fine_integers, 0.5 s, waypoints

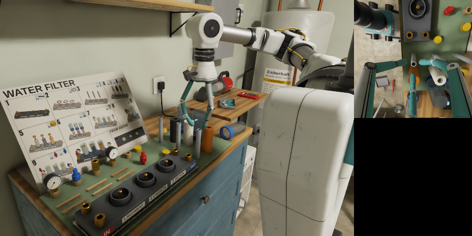R 390 -171 139, 0 0 -100, 92 -39 0, 35, tips 0 -24 200, 21 12 200, -21 12 199. Base. Camera -37 363 433, 66 -65 -38, -70 -71 2
39019,-17068,13908,-26183,-17341,58,3485,0,-2369,19981,2074,1202,19971,-2059,1196,19929,0,0,0

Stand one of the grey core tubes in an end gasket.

39095,-17109,11128,-26180,-17340,53,3461,0,-2358,19984,2074,1213,19997,-2017,1187,19933,5,-9,2
